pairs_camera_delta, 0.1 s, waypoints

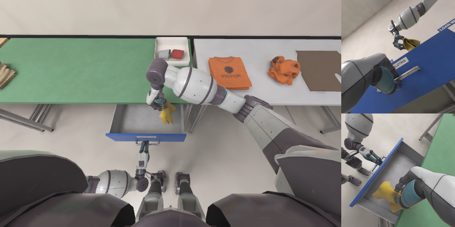R -41 -41 699, 51 39 77, -86 23 45, 0, tips 24 50 152, 33 71 154, 6 70 153. L -171 213 833, 1 -66 76, 0 76 66, 0, tips 21 -51 152, 27 -63 154, 7 -57 151. Base. Head 0 63. Camera 1514, 0 -45 -89

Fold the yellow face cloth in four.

R: position x=-3 y=+10 z=+9 rotation rx=+0.0 ry=+2.0 rz=-1.0 grip=-1 thumb thumb_x=+2 thumb_y=+29 thumb_z=-13 index index_x=-4 index_y=-21 index_z=-9 middle middle_x=+0 middle_y=-8 middle_z=-4 | L: position x=+0 y=+0 z=-2 rotation rx=-0.5 ry=+0.0 rz=+0.1 thumb thumb_x=+5 thumb_y=-30 thumb_z=-14 index index_x=+2 index_y=+18 index_z=-8 middle middle_x=-1 middle_y=+4 middle_z=-3 | base forward=+0 left=+0 turn_left=+0.0
